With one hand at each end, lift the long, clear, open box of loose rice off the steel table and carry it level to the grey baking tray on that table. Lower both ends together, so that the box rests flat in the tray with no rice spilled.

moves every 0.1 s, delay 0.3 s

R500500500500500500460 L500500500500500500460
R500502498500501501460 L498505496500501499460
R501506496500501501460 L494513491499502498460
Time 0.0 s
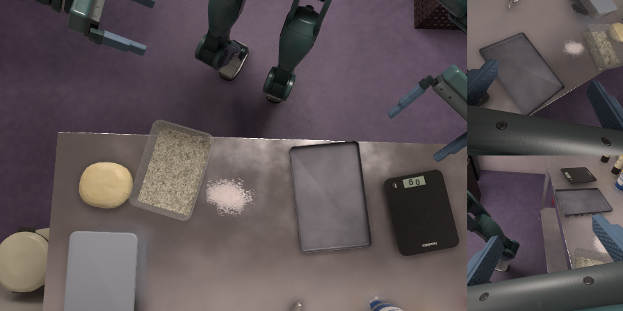C585 R459666322588544481496466406110e400689389 L585673271442559445425487565110e634698347

R501510493500502502460 L489522484498503498460
R502514491499503503460 L484529478497505497460
R502516489499504504460 L479534474497506495460
R502517488499505505465 L475537473497506495466
R502518488499505505500 L471537473496507495500
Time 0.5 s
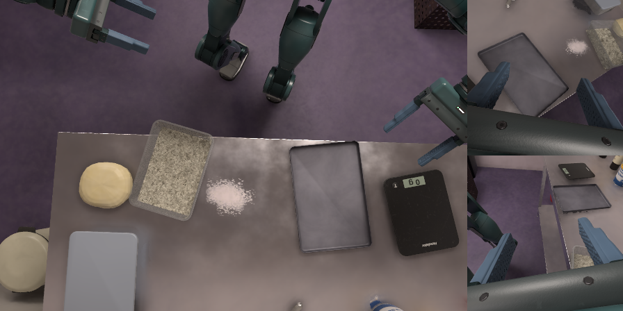C585 R459669320586546478495466406074e400690389 L581680266441560446427490568078e634699347

R502519488499505505500 L468535473496507494500
R502519488499505505500 L464533474496507494500
R501519488499504505500 L461531476496508494500
R502519488499504505500 L458528478496508494500
R502519488500505505500 L456526479496508494500e484495462
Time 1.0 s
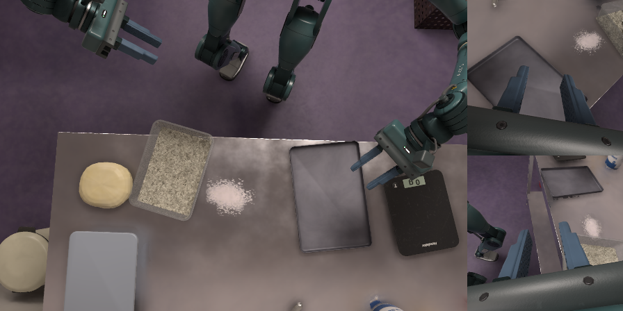C585 R460679314579553470490464407035e401692390 L566700251441563450436502577040e634695340

R502519489500505504500 L454522482495508494500e472512465
R502519489499505504500 L451519483495508494500e462522467
R502519489499505505500 L448515486495508494500e457524470
R502519489499505505500 L446512488495509493500e453521471
R502519490499505505500 L446509490495509493500
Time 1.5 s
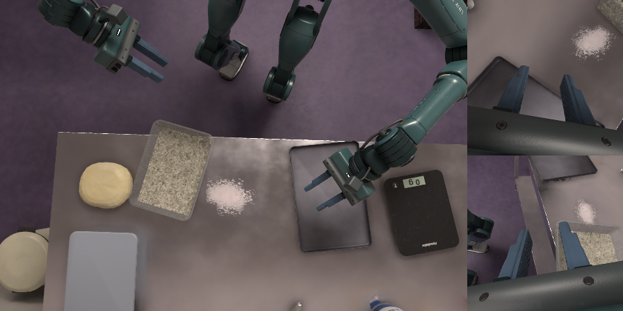C585 R461689307571560464485462409035e403694389 L543715240442567454450515585040e627692321

R501520490499505505500 L444506493495509493500
R501520490499505505500 L444504495495509493500
R502519490499505505500 L444502496495510492500
R503519491499504505500 L445500499495510492500
R502519491499504505500 L445499501495510492500
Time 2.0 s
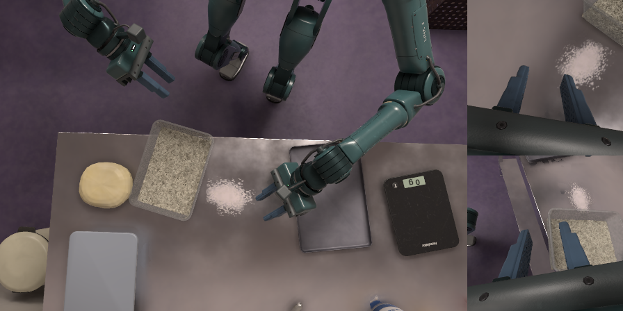C585 R462700302562565456481459411035e404696389 L514721235443571457467528590040e603702306

R501520490499505505500 L445498502495511492500
R502520491499505505500 L446497502494511491500
R502519491499505504500 L447498503494512490500
R502520492500505504500 L448500504493513490500
R502519492500504504500 L454502504493512491500
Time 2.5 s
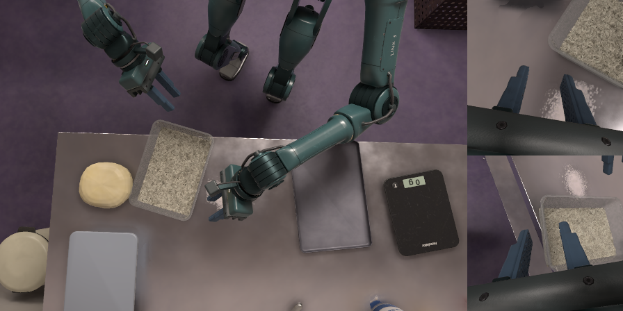C585 R463709297552570451478455413035e407699387 L487721234446575461488539592040e576700296

R502515494 L466504503495511492500e463488502
R502512496 L476504502496509493500
R501509497 L484504501497506495500
R501505498 L492503500498504497500
L497502500
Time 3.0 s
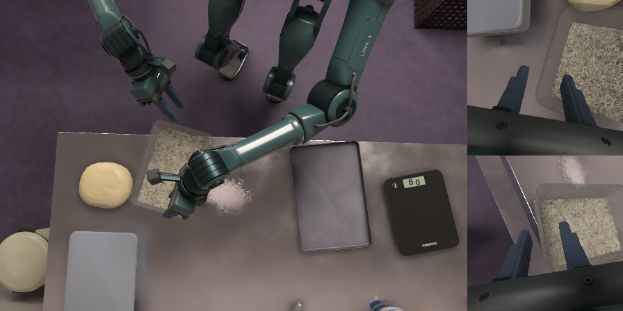C585 R465720292544573447475453415035e410702386 L460721236453581465519548586040e551691293

hold
R500500500
hold
R500502499 L500506497
R499506497 L499516493
R498511496 L497526491
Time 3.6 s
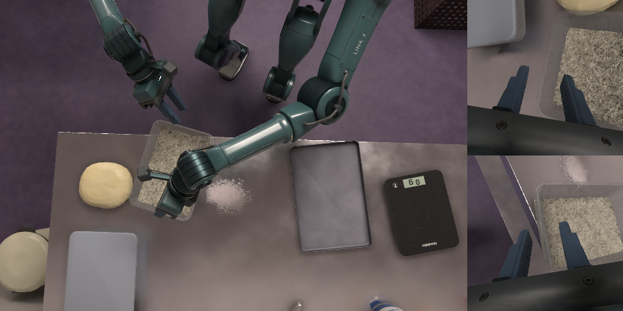C585 R465722292544573447475453415035e410703386 L457723236454582465525550583040e545688293

R498513495 L496530489
R498513495 L497527490499499500500
R498514495 L498520492499499500496
R498514496 L499512495
R498514496 L499505498500500500496
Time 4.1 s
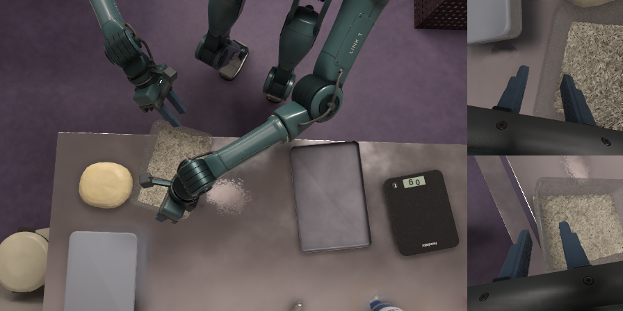C585 R464725290544573447475453415035e411704386 L456730233454582465525549583040e542689295

R498513495
R499512495 L500499500500500500496
R499511496
R499508497 L500500500500500500496
R499505498
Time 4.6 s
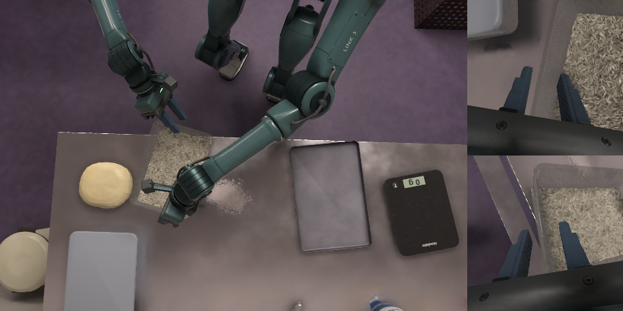C585 R463733288544573447475453415035e413706386 L455738230455582464524550583032e538689297

L500500500500500500496
hold
R500500500500500500496 L500500500500500500496
hold
R500500500500500500496 L500500500499500501496
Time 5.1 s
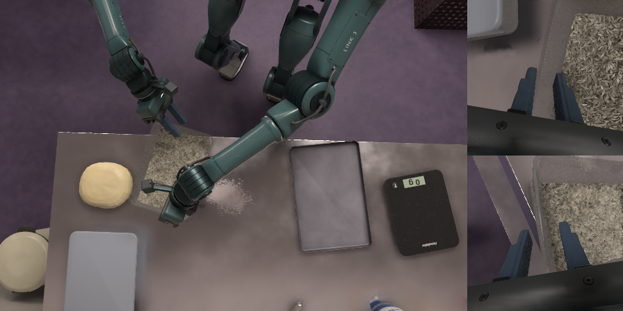C585 R463737286544573447475453415035e414707385 L455738230455582464524550583022e538689297

R500500500500500500496
L500500500499501501505
R500500500500500500496
L500500499498500501500
R500500500500500500496
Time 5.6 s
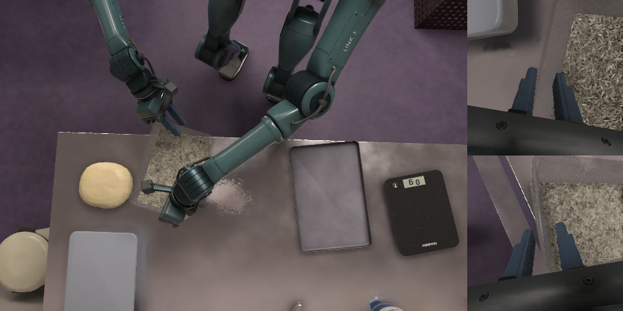C585 R463737286544573447475453415027e414707385 L455738230455582465524549584021e538688297

hold
R500500500500500500496
hold
R500500500500500500496
hold
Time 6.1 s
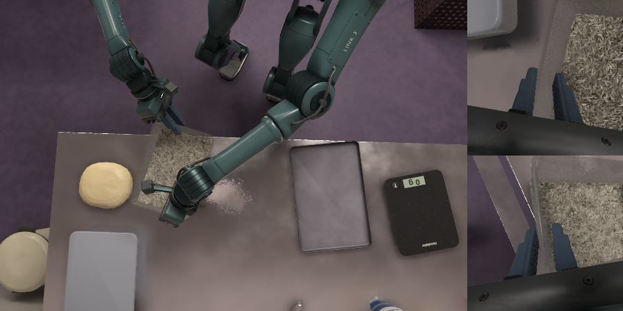C585 R463737286544573447475453415019e414707385 L455738230455582466524548584020e538688296

R500500501500500500497
hold
hold
R500500500499500500500
hold
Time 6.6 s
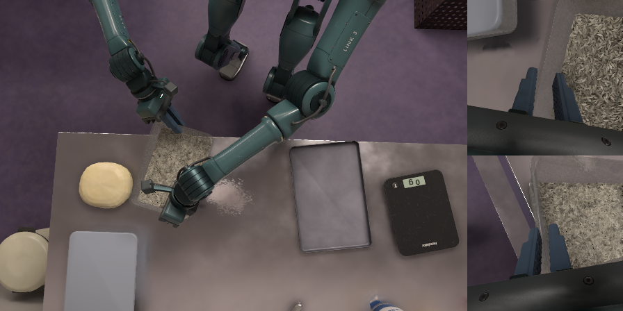C585 R463737286544573447475453415011e414707385 L455738230455582465524549584020e538688296

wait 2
R501500500e493493500
Re485483498
Re483479497
Re484478497
R501501501e486477496
Re487477495
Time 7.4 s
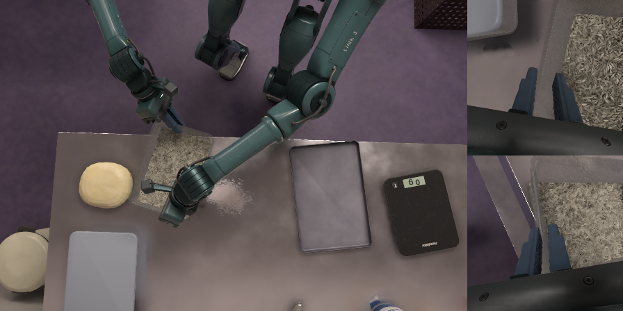C585 R463737286544573447474454415010e411704384 L455737230455582465524549584020e539688296

Re488477494
R501499501e491481495 L500500498
R500494500e495488498 L501496498
R501486500 L502489498
R502477499498499500497 L503483497
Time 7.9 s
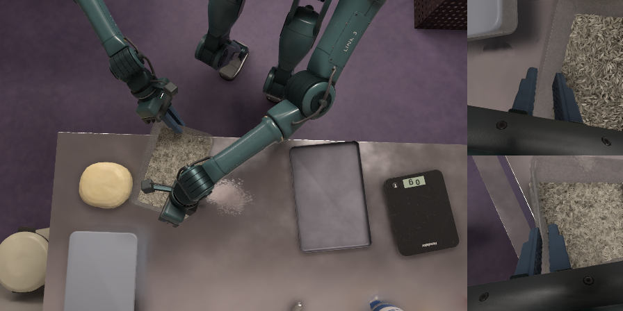C585 R463737286544573447474454415010e404691381 L455737230455582465524549584020e539689296

R507472498498498500500 L509478497
R516472497498497500500 L521478495498498500500
R527476496497496500500 L534484494498497500500
R534485496497496500500 L543492493498496500500
R537490495496495500500 L547498493498496500500e542514497
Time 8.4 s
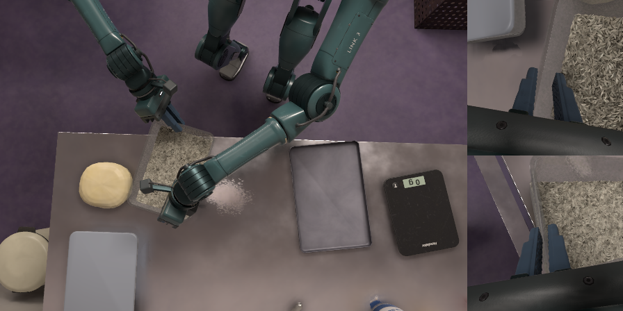C585 R463732286544573448474455414009e402686379 L456732230454582465524549584020e542688294

R538493495496495500500 L549501493498496499500e541514500
R538494495496495500500 L549502493498495499500
R539495494496495499500 L550503493498495499500
R539494494496495499500 L550502492498495499500
R538494494496495500500 L548502493498496499500
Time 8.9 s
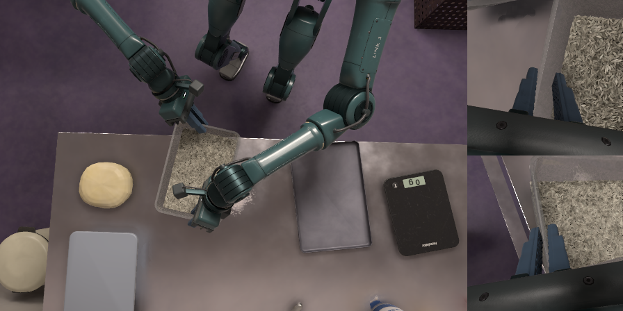C585 R481725284547574452481456412009e408686369 L478725228456582462517549586020e562692291

R538494494496495500500 L549501493498496499500
R538494495496495499500 L549502494498496499500
R538494495496495499500 L548502494498495499500
R539493494496495499500 L549501493498495499500
R539493494496495499500 L550501493498495499500
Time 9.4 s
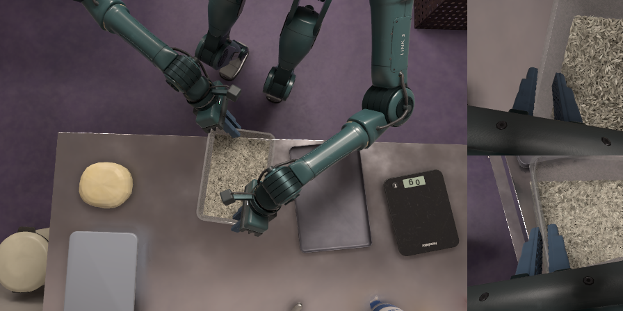C585 R502725281551574457489456411009e420688357 L504725225460582459510549587020e584694293

R539494494496495499500 L549502494498495499500
R539495494496495499500 L549503494498495499500
R539496494496495499500 L548503494498496499500
R540497493496495499500 L549504494498495499500e529493516
R540498493496495499500 L550506494498495499500
